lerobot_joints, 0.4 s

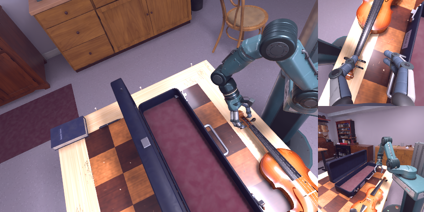R joints 29 63 30 119 18 66 -82, 244 -241 919, 30 53 -80, 91 -40 7, 55, tips 0 -35 122, 10 34 123, -10 34 123. Torso joints 673. Camera 722 -297 1694, -48 -34 -81, -35 92 -18
{"j1.pos": 28.7, "j2.pos": 62.7, "j3.pos": 30.2, "j4.pos": 118.9, "j5.pos": 18.1, "j6.pos": 65.9, "j7.pos": -81.9, "grip.pos": 52, "thumb_x.pos": 0.0, "thumb_y.pos": -35.4, "thumb_z.pos": 122.4, "index_x.pos": 9.7, "index_y.pos": 33.8, "index_z.pos": 123.1, "middle_x.pos": -9.7, "middle_y.pos": 33.8, "middle_z.pos": 123.1, "t1.pos": 672.8}

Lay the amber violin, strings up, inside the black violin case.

{"j1.pos": 17.0, "j2.pos": 79.3, "j3.pos": 37.2, "j4.pos": 125.2, "j5.pos": 23.0, "j6.pos": 59.2, "j7.pos": -71.5, "grip.pos": 52, "thumb_x.pos": 0.0, "thumb_y.pos": -34.4, "thumb_z.pos": 122.4, "index_x.pos": 9.7, "index_y.pos": 34.2, "index_z.pos": 123.2, "middle_x.pos": -9.7, "middle_y.pos": 34.2, "middle_z.pos": 123.2, "t1.pos": 675.7}
